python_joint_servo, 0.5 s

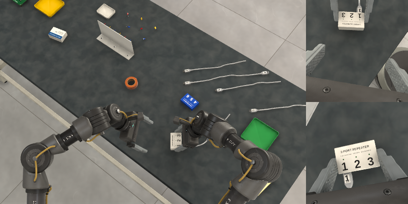R joints -41 136 32 107 -27 38 78, 524 -271 53, 7 52 -85, 99 -12 0, 69. L joints 115 -2 -98 71 -50 40 -105, 529 -149 126, -13 -57 -81, -95 30 -5, 110. Torso joints 492. Camera -134 -235 1671, 46 3 -89, -10 -99 -8
right.servo_j([-0.719, 2.367, 0.562, 1.869, -0.472, 0.657, 1.356])
right.gripper.move(0.069)
left.servo_j([2.012, -0.032, -1.712, 1.240, -0.881, 0.693, -1.827])
left.gripper.move(0.110)
torso.move(0.492)

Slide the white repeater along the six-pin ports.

right.servo_j([-0.779, 2.362, 0.556, 1.900, -0.440, 0.586, 1.343])
right.gripper.move(0.059)
left.servo_j([1.952, -0.016, -1.622, 1.278, -0.870, 0.557, -1.634])
